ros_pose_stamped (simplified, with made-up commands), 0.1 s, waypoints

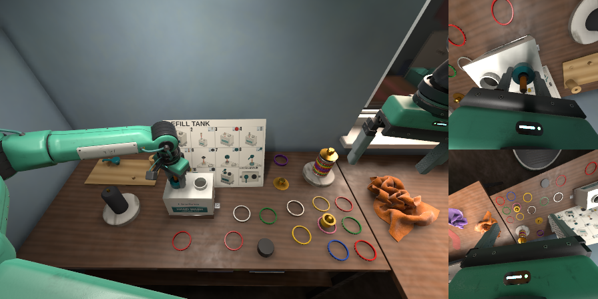R 429 -239 473, 0 0 -100, 1 100 0, 110. L 511 257 172, 0 1 -100, 34 94 1, 45. Base. Camera 135 15 749, 69 13 -71, 18 -98 0
right_pose: {position: {x: 0.4295, y: -0.2393, z: 0.4725}, orientation: {x: 0.004, y: 1.000, z: 0.000, w: 0.002}}
right_gripper: {position: 0.1100}
left_pose: {position: {x: 0.5107, y: 0.2574, z: 0.1724}, orientation: {x: -0.174, y: -0.985, z: -0.003, w: 0.000}}
left_gripper: {position: 0.0449}
base: {forward: 0.0000, left: 0.0000, turn_left: 0.000}

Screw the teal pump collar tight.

right_pose: {position: {x: 0.4297, y: -0.2393, z: 0.4724}, orientation: {x: 0.000, y: 1.000, z: -0.001, w: 0.000}}
left_pose: {position: {x: 0.5107, y: 0.2572, z: 0.1726}, orientation: {x: -0.345, y: -0.939, z: -0.003, w: 0.002}}
left_gripper: {position: 0.0559}
base: {forward: -0.0002, left: 0.0003, turn_left: 0.000}
